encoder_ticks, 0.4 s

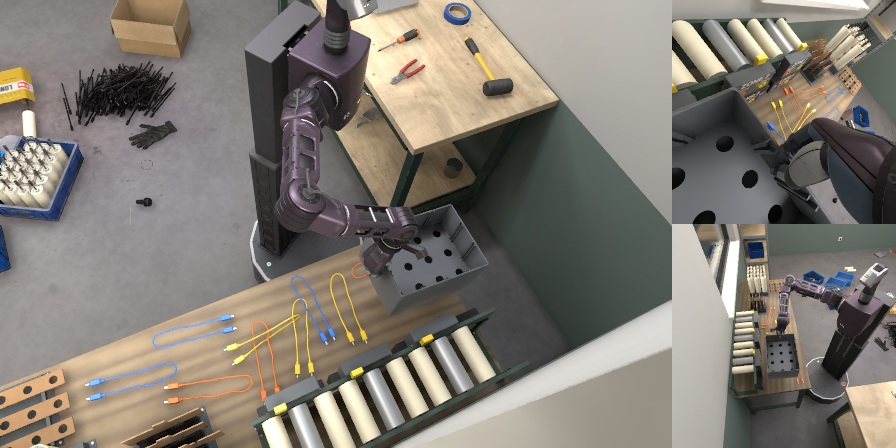R joints 115 62 -135 112 -94 81 -21, 417 -313 1057, 13 32 -94, -35 -87 -34, 1, tips 15 35 103, 19 49 106, 5 48 106, -10 41 102, -23 43 91. Torso joints 804. Base. Camera 508 -871 2232, -20 45 -87, 85 52 8
3360,2752,516,3324,980,2972,1808,1,15,35,103,19,49,106,5,48,106,-10,41,102,-23,43,91,804,0,0,2048

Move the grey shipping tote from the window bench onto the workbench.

3367,2772,520,3333,978,2962,1800,0,14,67,84,16,25,94,4,33,98,-9,36,100,-23,43,91,804,-7,-2,2124
